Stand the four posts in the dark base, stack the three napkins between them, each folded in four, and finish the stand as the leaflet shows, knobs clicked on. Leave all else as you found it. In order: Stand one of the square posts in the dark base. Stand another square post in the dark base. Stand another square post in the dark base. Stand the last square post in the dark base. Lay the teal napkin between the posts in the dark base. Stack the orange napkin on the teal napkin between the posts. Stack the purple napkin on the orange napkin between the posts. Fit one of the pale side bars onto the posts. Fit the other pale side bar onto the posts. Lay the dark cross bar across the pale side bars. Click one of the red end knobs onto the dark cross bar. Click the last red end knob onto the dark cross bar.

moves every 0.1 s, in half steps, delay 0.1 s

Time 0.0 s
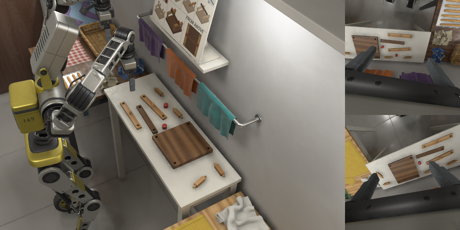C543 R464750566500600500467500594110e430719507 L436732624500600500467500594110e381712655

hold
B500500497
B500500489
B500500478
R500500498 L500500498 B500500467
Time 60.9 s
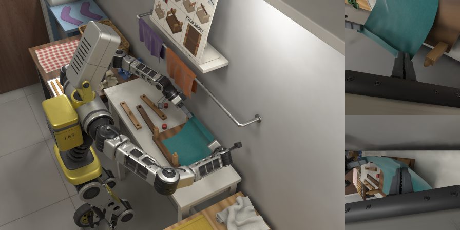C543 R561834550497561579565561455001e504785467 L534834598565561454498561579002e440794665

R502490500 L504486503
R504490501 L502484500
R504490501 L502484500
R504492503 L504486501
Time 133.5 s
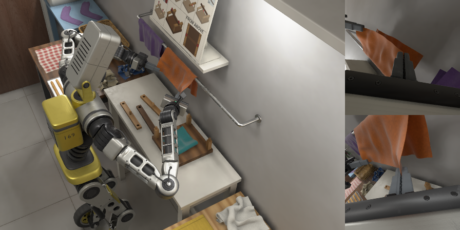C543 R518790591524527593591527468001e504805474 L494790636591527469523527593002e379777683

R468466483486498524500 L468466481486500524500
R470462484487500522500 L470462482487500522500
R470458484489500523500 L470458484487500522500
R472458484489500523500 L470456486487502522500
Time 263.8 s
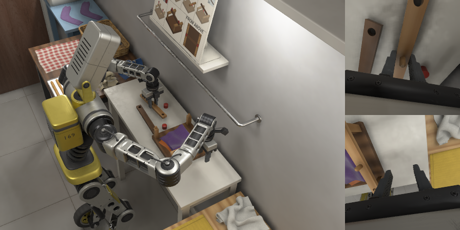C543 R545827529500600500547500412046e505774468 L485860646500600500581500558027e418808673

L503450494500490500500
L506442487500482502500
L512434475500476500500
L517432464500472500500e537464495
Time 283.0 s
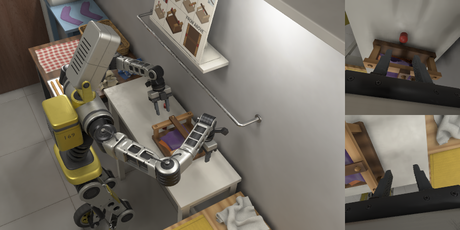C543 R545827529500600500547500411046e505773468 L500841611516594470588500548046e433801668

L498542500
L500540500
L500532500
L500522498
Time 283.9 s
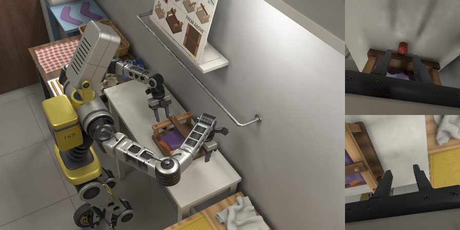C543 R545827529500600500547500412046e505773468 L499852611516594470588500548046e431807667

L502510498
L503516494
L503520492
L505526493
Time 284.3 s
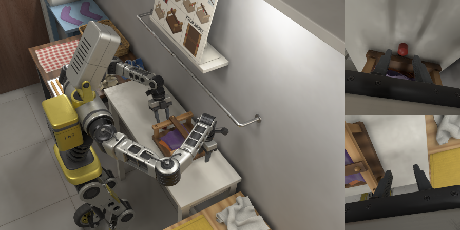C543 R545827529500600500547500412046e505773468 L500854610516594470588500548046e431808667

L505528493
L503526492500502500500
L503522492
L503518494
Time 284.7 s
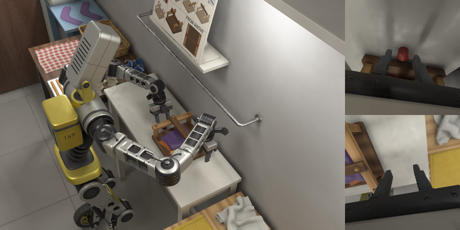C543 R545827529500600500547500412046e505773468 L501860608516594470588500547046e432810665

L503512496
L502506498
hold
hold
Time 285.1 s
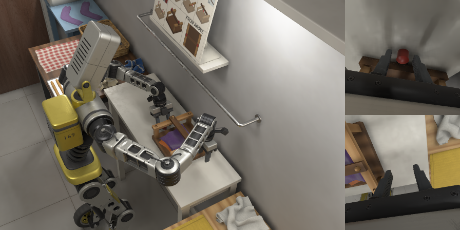C543 R545827529500600500547500412046e505773468 L501862607516594470588500547046e432811664

hold
L500500500500500500460
L500500500500500500460e499494504
L500500500500500500465
hold
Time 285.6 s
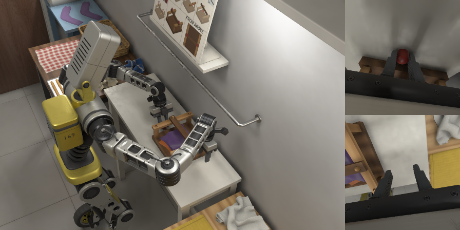C543 R545827529500600500547500411046e505773468 L501862608516594470588500547025e432811664

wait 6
L500494500
L498488500
L500480502
L499472504
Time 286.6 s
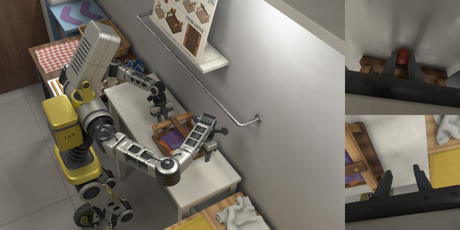C543 R545827529500600500547500412046e505773468 L501861607516594470588500547025e432810664

L500462502
L502454502
L502442502
L504432501
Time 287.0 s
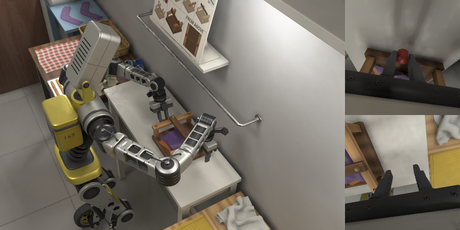C543 R545827529500600500547500412046e505773468 L501853608516594470588500547025e433807665

L504430499
L506430499
L508438497
L513448492
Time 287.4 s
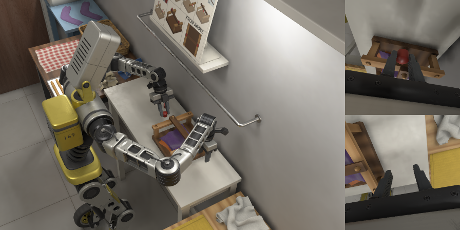C543 R545827529500600500547500412046e505773468 L502838608516594470588500547025e436800666

L523460483
L530468474
L531480470
L527492469e528488476
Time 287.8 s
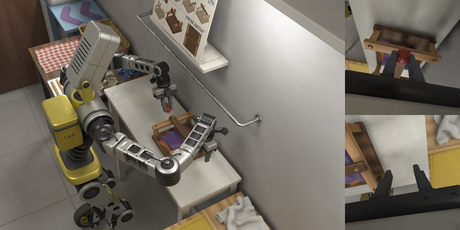C543 R545827529500600500547500412046e505773468 L507828605516594470588500547025e442796663

L522502473e521490481
L517506478
L510510489
L505512497
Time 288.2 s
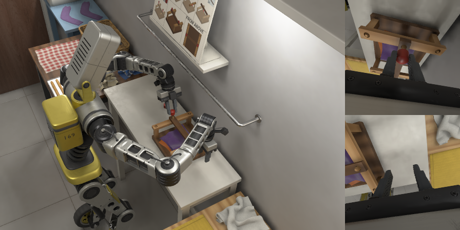C543 R545827529500600500547500412046e505773468 L511828599516594470588500547025e447794658

L500512500
L500508500
hold
L500502500
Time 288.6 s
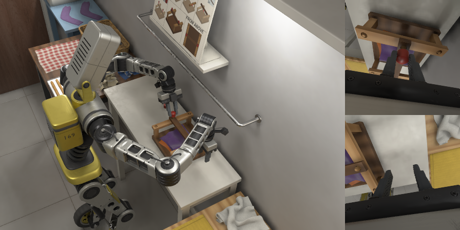C543 R545827529500600500547500412046e505773468 L512830598516594470588500547025e447795657

hold
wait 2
L498502500
L498506500
L500508500
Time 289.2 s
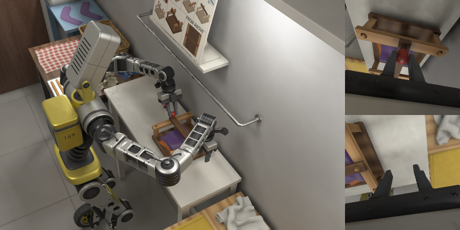C543 R545827529500600500547500412046e505773468 L512831598516594470588500547025e447795657

L500508500
L500506500
L500506500
L500508500
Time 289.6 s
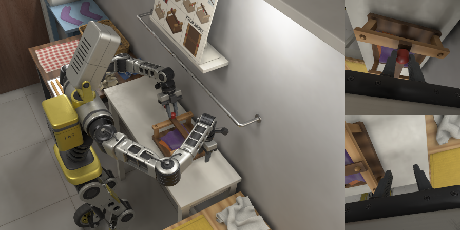C543 R545827529500600500547500412046e505773468 L512832598516594470588500547025e447796657

L500508500
L500506500
L500504500
L500504500
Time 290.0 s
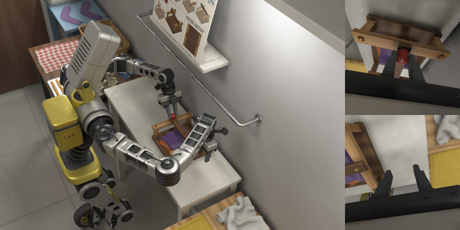C543 R545827529500600500547500412046e505773468 L512834598516594470588500547025e447797657

L500506500
L500508502
L500510502500500500500
hold
L500512500
L500514500
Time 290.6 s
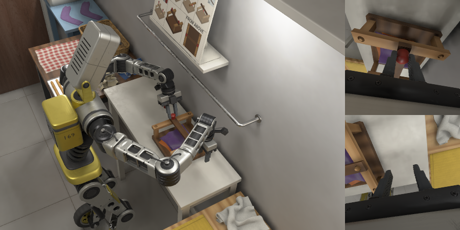C543 R545827529500600500547500412046e505773468 L512834598517594469588500547025e446797658

L500500500500500500500
hold
hold
hold
hold
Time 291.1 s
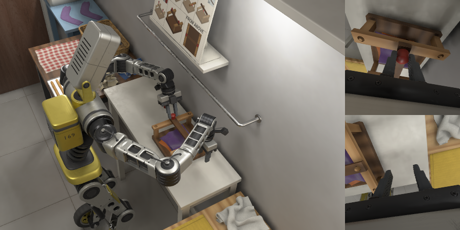C543 R545827529500600500547500411046e505773468 L512834598517594469588500547025e446797658

hold
L500502500
hold
L500504500
L500506500502500502500
L500508502
L500510500
L500512500500500500500
L500514502
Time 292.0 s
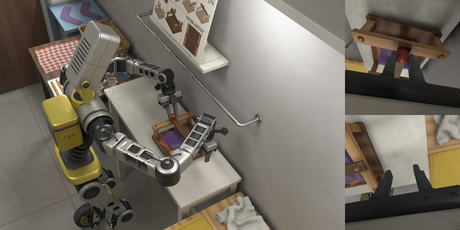C543 R545827529500600500547500412046e505773468 L512834598516594470588500547025e447797657

L500516502
L500518500
L500520502
L500522500
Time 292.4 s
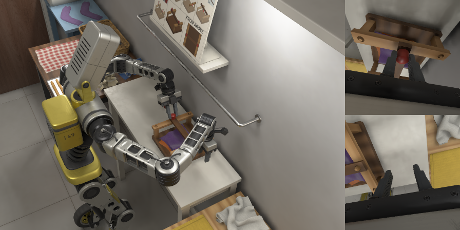C543 R544827529500600500547500412046e505773468 L512834598517594469588499547025e446797658

L500522500
L498524500
L498526502
hold
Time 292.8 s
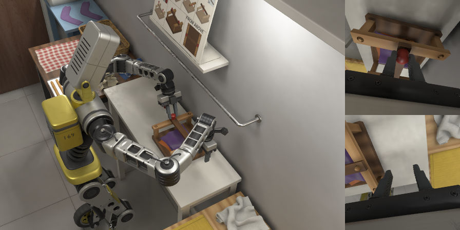C543 R544826529500600500547500412046e505773468 L512834598517594469588499547025e446798658

L498528502
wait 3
L498522502
L498518502
L500512500
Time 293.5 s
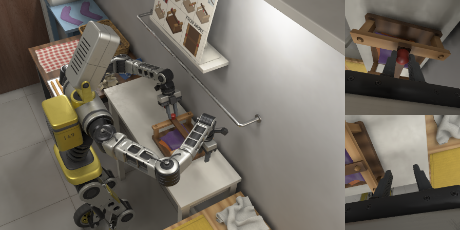C543 R544827529500600500547500411046e505773468 L512834598518593469588499547025e446798658

L498508500
L498504502
L498502502
L500500502
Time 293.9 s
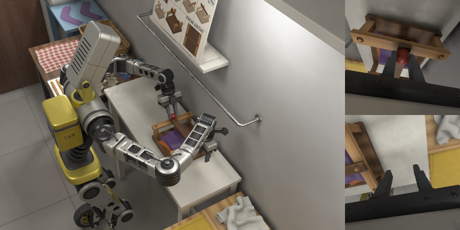C543 R545827529500600500547500411046e505773468 L512834598517594469588499547025e446798658

L500498500
L500496500
hold
hold
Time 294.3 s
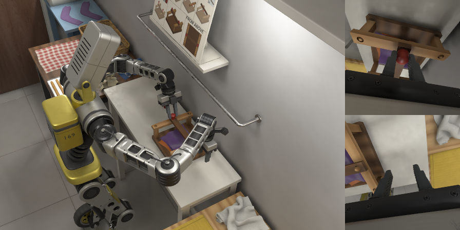C543 R545827529500600500547500412046e505773468 L512834598516594470588500547025e447797657

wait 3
L500502500
L500504500
L500506500
hold
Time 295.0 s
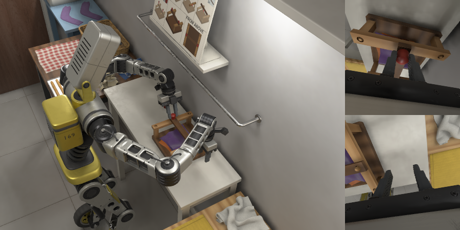C543 R545827529500600500547500412046e505773468 L512834598516594470588500547025e447797657

L498504500
hold
hold
L500504502500500502521
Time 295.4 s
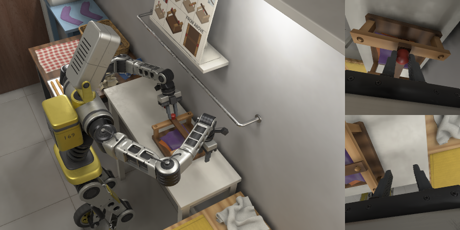C543 R545827529500600500547500412046e505773468 L512834598517594470588499547025e446797657

hold
hold
hold
hold
hold
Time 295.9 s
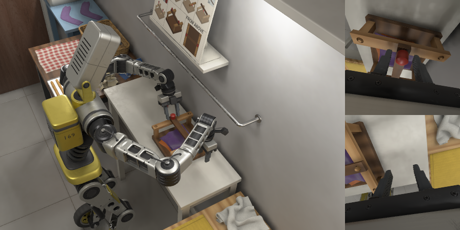C543 R545827529500600500547500411046e505773468 L512835598516594470588500547046e446798657

L500492500
L498482500
L498474502
L497470506
L496472512
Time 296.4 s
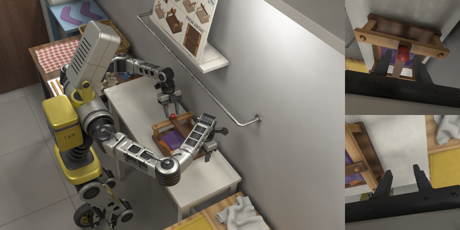C543 R545827529500600500547500412046e505773468 L512832598516594470588500547046e447796658

L494478515
L490488525
L487496536
L486504555
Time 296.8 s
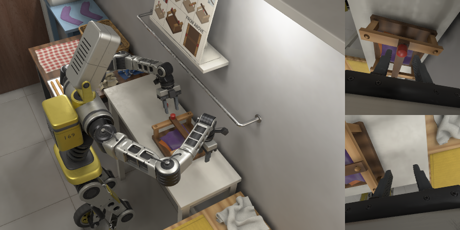C543 R545827529500600500547500412046e505773468 L510827602516594470588500547046e445794660

L486508571
L485510577
L485510575502498500500
L486514571e461496529
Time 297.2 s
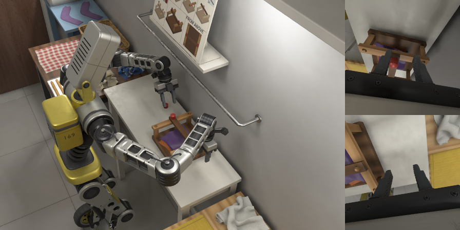C543 R545827529500600500547500412046e505773468 L507828616516594469588500547046e437795667

L486520569500500500500
L488528567
L491536565
L491538559
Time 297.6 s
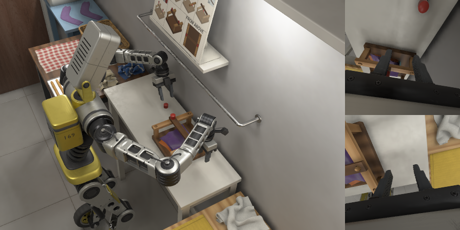C543 R545827529500600500547500412046e505773468 L504832631516594470588500547046e429796672

L492538555
L493538546
L493538537
L493536531
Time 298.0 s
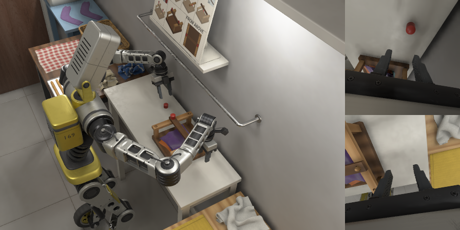C543 R545827529500600500547500412046e505773468 L503841643516594470588500547046e424799674

L494536525
L497534520
L498530516
L499524510
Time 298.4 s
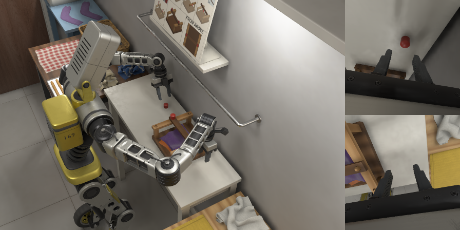C543 R545827529500600500547500411046e505773468 L502848649516594470588500547046e421801675

L497516506
L500508500
L500502500
hold
